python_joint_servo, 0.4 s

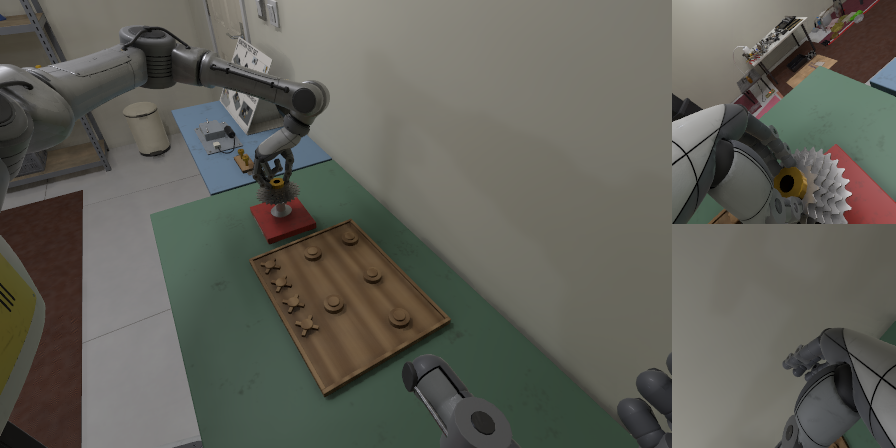R joints 17 97 -18 123 -26 12 -136, 535 -232 508, 14 99 -3, 94 -14 -31, 104, tips 9 -10 133, 25 112 135, 7 113 135, -11 113 131. L joints 49 80 -61 95 107 -107 -149, 462 543 136, 0 0 -100, 99 10 0, 30, tips 15 -27 134, 26 -72 135, 6 -74 135, -12 -47 60. Torso joints 767. Base. Camera 428 -276 654, 17 75 -64, 97 -25 -3
right.servo_j([0.290, 1.699, -0.307, 2.150, -0.462, 0.213, -2.376])
right.gripper.move(0.104)
right.move_thumb(0.009, -0.010, 0.133)
right.move_index(0.025, 0.112, 0.135)
right.move_middle(0.007, 0.113, 0.135)
right.move_ring(-0.011, 0.113, 0.131)
left.servo_j([0.862, 1.405, -1.072, 1.655, 1.862, -1.869, -2.596])
left.gripper.move(0.030)
left.move_thumb(0.015, -0.027, 0.134)
left.move_index(0.026, -0.072, 0.135)
left.move_middle(0.006, -0.074, 0.135)
left.move_ring(-0.012, -0.047, 0.060)
torso.move(0.767)
base.move(0.000, 0.000, 0.000)

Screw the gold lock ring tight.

right.servo_j([0.292, 1.698, -0.310, 2.149, -0.463, 0.213, -2.375])
left.servo_j([0.864, 1.400, -1.071, 1.643, 1.872, -1.871, -2.576])
left.gripper.move(0.017)
left.move_thumb(0.015, -0.026, 0.134)
left.move_index(0.025, -0.072, 0.135)
left.move_middle(0.006, -0.073, 0.135)
